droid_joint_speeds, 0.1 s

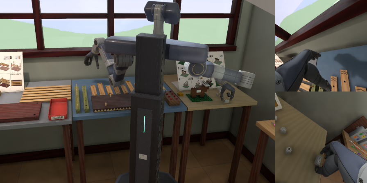R joints 68 75 -103 93 37 -85 102, 481 -430 28, 0 0 -100, 37 -93 0, 29, tips 14 17 124, 15 77 126, 6 43 74, -10 40 66, -22 39 60. L joints 34 48 16 90 -19 -98 3, 434 580 167, 0 0 -100, -50 -87 0, 96, tips 15 12 123, 21 -106 124, 4 -106 125, -13 -107 122, -28 -104 102. Torso joints 524. Base. Camera -1363 -300 804, 88 25 -39, 29 -96 3

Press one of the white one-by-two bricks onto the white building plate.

[-0.04, -0.01, -0.14, -0.07, -0.01, 0.12, 0.10, 0.70, 0.000, 0.000, 0.000, 0.000, 0.000, 0.000, 0.000, 0.000, 0.000, 0.000, 0.000, 0.000, 0.000, 0.000, 0.000, 0.00, -0.01, 0.00, 0.00, 0.00, 0.01, 0.00, 0.00, 0.000, 0.000, 0.000, 0.000, 0.000, 0.000, 0.000, 0.000, 0.000, 0.000, 0.000, 0.000, 0.000, 0.000, 0.000, 0.006, 0.000, 0.000, 0.00]
